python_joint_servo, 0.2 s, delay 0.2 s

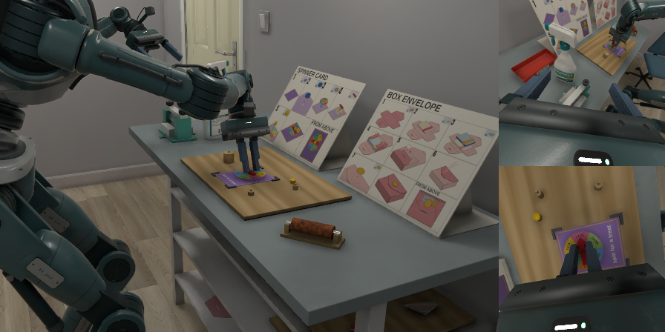R joints 67 9 -84 73 -125 104 145, 493 -75 37, 5 -38 -92, -99 -13 0, 16. L joints -26 53 50 115 109 -80 131, 367 394 241, 55 -64 -54, -77 -64 -3, 110. Torso joints 332. Base. Camera 126 -1200 456, 29 90 -33, 95 -30 1
right.servo_j([1.172, 0.152, -1.474, 1.273, -2.177, 1.816, 2.537])
right.gripper.move(0.016)
left.servo_j([-0.446, 0.930, 0.867, 2.006, 1.902, -1.391, 2.291])
left.gripper.move(0.110)
torso.move(0.332)
base.move(0.000, 0.000, 0.000)

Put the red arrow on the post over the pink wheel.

right.servo_j([1.166, 0.147, -1.478, 1.266, -2.181, 1.809, 2.536])
right.gripper.move(0.015)
